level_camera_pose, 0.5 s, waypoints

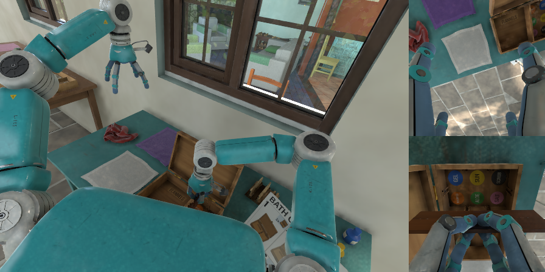R 40 616 432, -1 100 0, -99 -1 -15, 5, tips 0 -9 122, 10 0 122, 0 10 123, -10 0 123. L -243 305 666, 0 100 0, 98 0 -20, 126, tips 0 73 123, 73 0 123, 0 -73 123, -73 0 123. Base. Camera 811, 6 61 79, 100 -10 0
R510654358499600500401499485005t500500500i500500500m500500500r500500500 L439576417500600500598500480126t500500500i500500500m500500500r500500500 B500500500

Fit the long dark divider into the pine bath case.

R510671358499600500401499485000t500515491i480497487m500478485r521497486
